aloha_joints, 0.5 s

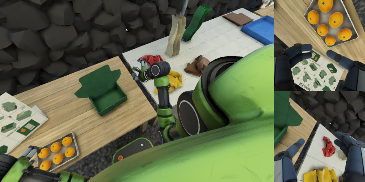R joints 17 -5 136 33 -105 30, 531 -272 1093, 88 -7 -46, 30 -69 66, 80, tips 0 -49 145, 12 48 147, -12 48 147. L joints 42 -11 134 -19 -107 -88, 347 440 977, 47 -6 -88, -62 68 -38, 34, tips 0 26 129, 12 -25 130, -12 -25 131. Torso joints 680. Base. Head -29 60. Camera 90 -32 1669, 43 -24 -87, -48 -88 0
[0.733, -0.192, 2.336, -0.340, -1.873, -1.542, 0.27, 0.000, 0.026, 0.129, 0.012, -0.025, 0.130, -0.012, -0.025, 0.131, 0.304, -0.087, 2.382, 0.569, -1.832, 0.529, 0.64, 0.000, -0.049, 0.145, 0.012, 0.048, 0.147, -0.012, 0.048, 0.147, 0.680, 0.000, 0.000, 0.000, -0.500, 1.052]

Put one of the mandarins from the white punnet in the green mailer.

[0.732, -0.192, 2.335, -0.341, -1.873, -1.542, 1.00, 0.000, 0.072, 0.146, 0.012, -0.073, 0.147, -0.012, -0.073, 0.147, 0.304, -0.086, 2.381, 0.568, -1.831, 0.527, 0.64, 0.000, -0.050, 0.145, 0.012, 0.049, 0.147, -0.012, 0.048, 0.146, 0.680, 0.000, 0.000, 0.000, -0.500, 1.052]
